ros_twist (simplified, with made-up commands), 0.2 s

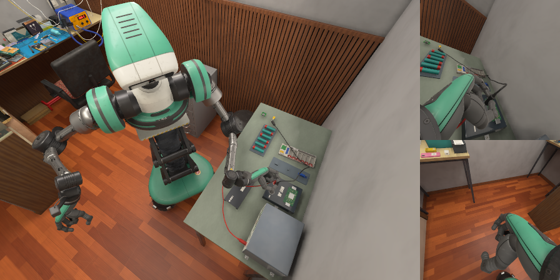R 401 -445 133, 46 17 -87, -13 -96 -26, 37, tips 15 11 114, 15 83 114, 6 44 74, -10 40 66, -22 39 59. L 590 347 121, 77 52 -36, 55 -84 -5, 3, tips 20 -33 107, 18 -57 108, 7 -45 63, -10 -43 56, -22 -41 51. Base. Camera 758 -49 945, -51 23 -83, 43 90 -2

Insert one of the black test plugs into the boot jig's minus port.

right_twist: {linear: {x: 0.000, y: 0.000, z: 0.000}, angular: {x: 0.00, y: 0.00, z: 0.00}}
right_gripper: {position: 0.037}
right_thumb: {thumb_x: 0.000, thumb_y: 0.000, thumb_z: 0.000}
right_index: {index_x: 0.000, index_y: 0.000, index_z: 0.000}
right_middle: {middle_x: 0.000, middle_y: 0.000, middle_z: 0.000}
right_ring: {ring_x: 0.000, ring_y: 0.000, ring_z: 0.000}
right_little: {little_x: 0.000, little_y: 0.000, little_z: 0.000}
left_twist: {linear: {x: -0.005, y: -0.008, z: -0.120}, angular: {x: 0.00, y: 0.00, z: 0.00}}
left_gripper: {position: 0.000}
left_thumb: {thumb_x: 0.000, thumb_y: 0.000, thumb_z: 0.000}
left_index: {index_x: 0.000, index_y: 0.000, index_z: 0.000}
left_middle: {middle_x: 0.000, middle_y: 0.000, middle_z: 0.000}
left_ring: {ring_x: 0.000, ring_y: 0.000, ring_z: 0.000}
left_little: {little_x: 0.000, little_y: 0.000, little_z: 0.000}
cmd_vel: {linear: {x: 0.000, y: 0.000}, angular: {z: 0.00}}
